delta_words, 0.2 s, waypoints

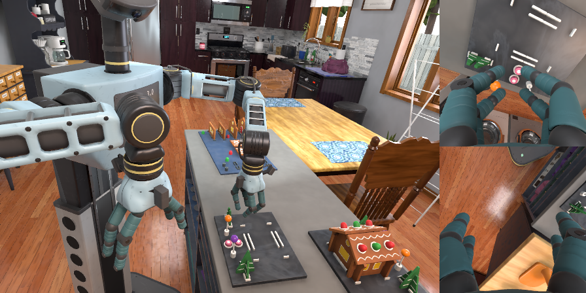R -102 363 370, 0 100 0, 66 0 75, 112, tips 19 -66 131, 19 66 131, -19 66 131, -19 -66 131. L 123 521 667, 1 100 1, 56 0 -83, 20, tips 19 18 131, 19 -18 131, -19 -18 131, -19 18 131. Base. Camera 653, 3 43 90, 100 -8 0

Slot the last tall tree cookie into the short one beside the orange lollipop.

R right 0 tipaway 0i500500500m500500500r500500500 L right 9 down 1 away 73 tipaway 1 ccw 11 open 1t500500500i500500500m500500500r500500500 B500500500
